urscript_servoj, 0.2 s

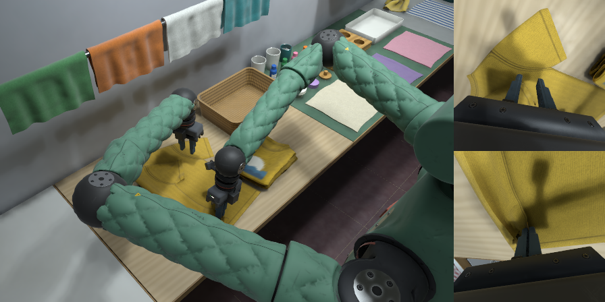R joints 94 21 -109 118 -97 61 -86, 568 115 22, -2 20 -98, 8 -98 -20, 2. L joints 94 25 -105 91 93 -77 -9, 828 20 57, -1 0 -100, -96 -29 1, 30. Torso joints 610. Base. Camera 63 620 1027, 48 -51 -71, -71 -70 2
servoj([1.6432, 0.3636, -1.9056, 2.0667, -1.6844, 1.0707, -1.5044]) # right
rq_move(250) # right
servoj([1.6373, 0.4445, -1.8250, 1.5808, 1.6271, -1.3422, -0.1511]) # left
rq_move(185) # left
set_torso([0.610])
set_base([0.000, 0.000, 0.0000])

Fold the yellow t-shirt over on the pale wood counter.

servoj([1.6429, 0.3588, -1.9036, 2.0646, -1.6841, 1.0716, -1.5012]) # right
rq_move(254) # right
